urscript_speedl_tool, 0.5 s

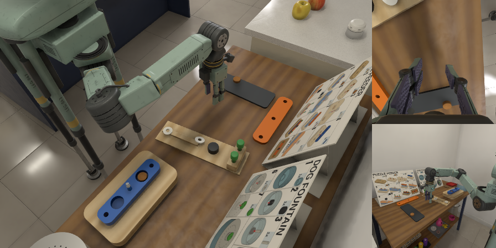R 39 756 701, -1 100 0, -60 0 80, 44. Base. Camera 1689, -6 80 60, 100 8 0

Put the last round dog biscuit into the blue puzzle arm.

speedl(in_tool([-0.230, 0.062, 0.028, 0.00, 0.00, 0.00]), a=5)
rq_move(161)
set_base([0.000, 0.000, 0.000])
